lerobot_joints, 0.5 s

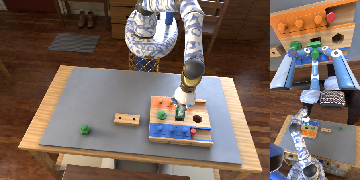R joints -39 60 -41 64 38 67 -50, 626 197 116, 1 0 -100, 65 76 1, 12, tips 0 -14 145, 13 7 145, -12 7 145. Torso joints 536. Base. Camera 1152 31 843, -65 -6 -76, -9 100 1
{"j1.pos": -39.5, "j2.pos": 60.0, "j3.pos": -41.1, "j4.pos": 64.4, "j5.pos": 37.8, "j6.pos": 67.4, "j7.pos": -49.8, "grip.pos": 9, "thumb_x.pos": 0.0, "thumb_y.pos": -14.0, "thumb_z.pos": 145.3, "index_x.pos": 12.8, "index_y.pos": 7.0, "index_z.pos": 145.2, "middle_x.pos": -11.9, "middle_y.pos": 6.7, "middle_z.pos": 145.5, "t1.pos": 536.3, "forward.pos": 0.0, "left.pos": 0.0, "turn_left.pos": 0.0}

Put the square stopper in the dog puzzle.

{"j1.pos": -39.6, "j2.pos": 62.2, "j3.pos": -40.6, "j4.pos": 63.7, "j5.pos": 38.7, "j6.pos": 66.5, "j7.pos": -46.8, "grip.pos": 0, "thumb_x.pos": 0.0, "thumb_y.pos": -1.3, "thumb_z.pos": 138.7, "index_x.pos": -2.4, "index_y.pos": -2.0, "index_z.pos": 136.0, "middle_x.pos": 4.2, "middle_y.pos": -3.3, "middle_z.pos": 135.4, "t1.pos": 536.3, "forward.pos": 0.0, "left.pos": -0.1, "turn_left.pos": 0.0}
